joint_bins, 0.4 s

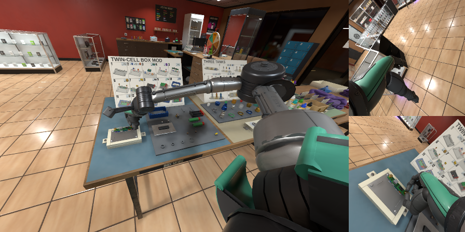R joints 121 58 -120 118 56 -59 75, 535 -194 36, 6 1 -100, 100 -4 5, 0, tips 15 36 106, 20 55 108, 7 44 72, -10 41 65, -21 40 59. L joints 109 68 -61 106 69 -112 58, 477 359 298, 0 0 -100, -85 -53 0, 96, tips 15 12 123, 21 -106 124, 4 -106 125, -13 -107 122, -28 -104 102. Torso joints 233. Base. Head -40 30. Camera 130 -59 400, 59 -56 -59, -64 -76 9

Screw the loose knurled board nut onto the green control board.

128 128 128 128 128 128 128 7 129 123 129 127 135 129 128 128 128 128 128 128 128 128 128 128 128 128 128 128 128 128 255 128 128 128 128 128 128 128 128 128 128 128 128 128 128 128 128 128 128 128 128 128
